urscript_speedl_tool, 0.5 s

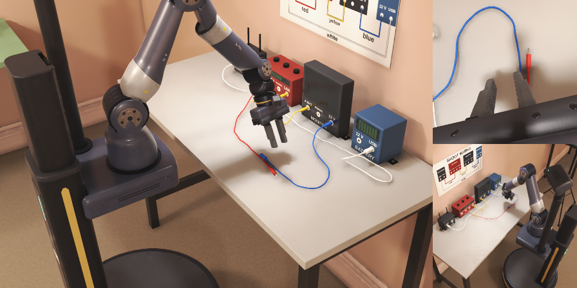R 145 918 1345, 27 91 -33, -79 1 -62, 30. Base. Camera 1797, -3 56 83, 100 5 0

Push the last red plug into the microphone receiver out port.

speedl(in_tool([-0.001, 0.072, 0.001, -0.21, 0.00, 0.45]), a=5)
rq_move(186)
set_base([0.000, 0.000, 0.000])
